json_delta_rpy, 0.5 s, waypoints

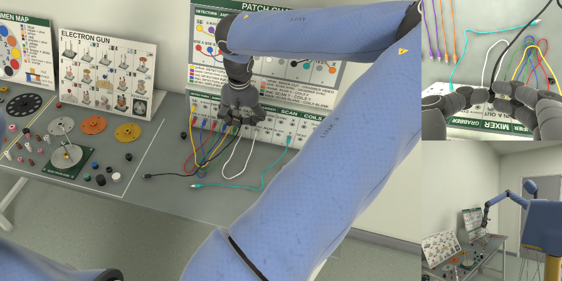R 778 -184 1065, 16 -6 -98, -2 100 -6, 4, tips 0 -15 160, 15 9 161, -15 13 161. Base. Camera 24 -310 1843, 63 19 -75, 29 -96 0

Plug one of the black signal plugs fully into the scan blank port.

{"arm": {"position": {"x": 41.2, "y": -78.0, "z": -82.9}, "rotation": {"roll": -0.2, "pitch": -0.3, "yaw": 0.0}, "grip": 0.00, "thumb": {"thumb_x": 0.0, "thumb_y": 6.0, "thumb_z": -3.2}, "index": {"index_x": 0.0, "index_y": -4.6, "index_z": -2.4}, "middle": {"middle_x": 0.0, "middle_y": -5.9, "middle_z": -2.9}}}
